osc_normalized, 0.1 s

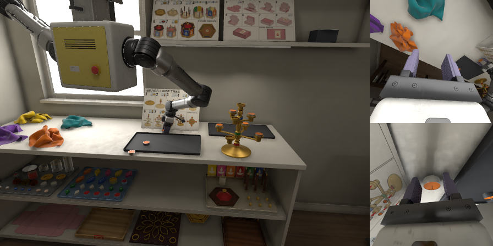R 434 -138 20, -13 23 -97, -87 -49 0, 49. L 290 460 382, 0 0 -100, 60 -80 0, 52. Base. Camera -802 -692 570, 89 30 -35, 32 -95 1

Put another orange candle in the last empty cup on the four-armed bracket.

[0.000, 0.000, 0.000, 0.000, 0.000, 0.000, 0.30, 0.000, 0.000, 0.000, 0.000, 0.000, 0.000, -0.11, 0.000, 0.000, 0.000]
